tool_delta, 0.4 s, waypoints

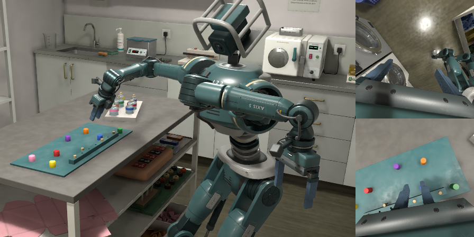R -338 585 1726, -40 89 22, 48 0 88, 28. L 312 503 943, 0 100 0, -39 0 92, 110. Base. Camera 706, 1 32 95, 100 -4 0

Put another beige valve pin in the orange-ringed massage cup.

R455376503505499490500 L500500500 B500500500
